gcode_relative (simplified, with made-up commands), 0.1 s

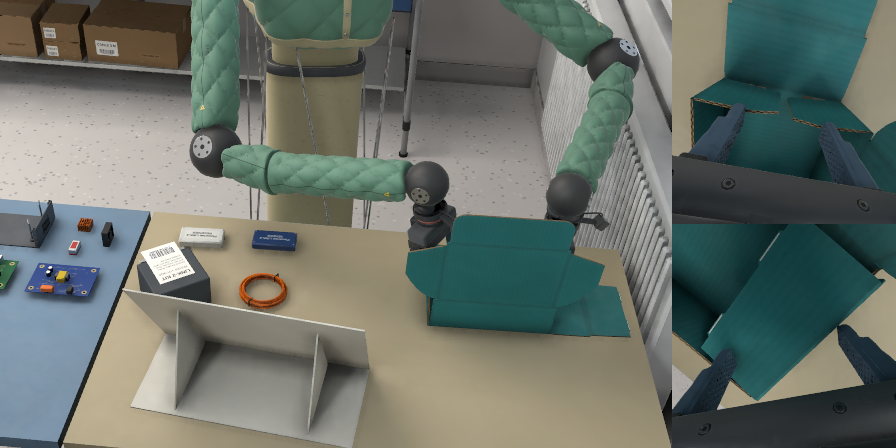R 729 205 943, 3 21 -98, 71 -69 -13, 101. L 774 434 941, 1 0 -100, 99 -15 1, 74. Base. Camera 2065 -173 2147, -77 9 -63, 9 100 4

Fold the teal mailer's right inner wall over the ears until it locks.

T1 G91 G1 X0.0 Y0.0 Z0.0 A0.0 B0.0 C0.0 S100.6
T2 G91 G1 X0.0 Y0.0 Z0.0 A0.0 B0.0 C0.0 S75.2
